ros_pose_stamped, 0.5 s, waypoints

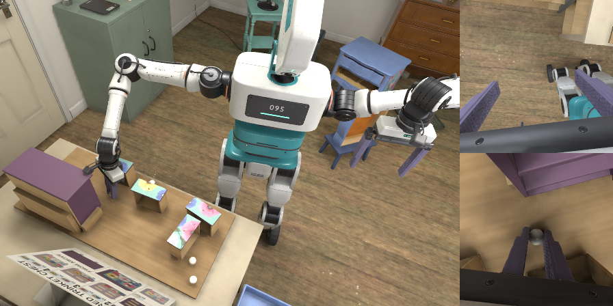R 336 -579 31, 13 -9 -99, -60 -80 0, 23. L 340 300 467, 0 0 -100, 0 -100 0, 128. Base. Camera 944 -82 1106, -65 -4 -75, -16 98 8
right_pose: {position: {x: 0.3362, y: -0.5787, z: 0.0312}, orientation: {x: 0.945, y: -0.317, z: 0.075, w: 0.023}}
right_gripper: {position: 0.0233}
left_pose: {position: {x: 0.3403, y: 0.2997, z: 0.4669}, orientation: {x: 1.000, y: 0.000, z: 0.000, w: 0.000}}
left_gripper: {position: 0.1280}
base: {forward: 0.0000, left: 0.0000, turn_left: 0.000}

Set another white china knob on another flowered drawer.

right_pose: {position: {x: 0.3365, y: -0.5683, z: 0.0332}, orientation: {x: 0.945, y: -0.317, z: 0.076, w: 0.023}}
right_gripper: {position: 0.0000}
left_pose: {position: {x: 0.3402, y: 0.2995, z: 0.4670}, orientation: {x: 1.000, y: 0.000, z: 0.000, w: 0.000}}
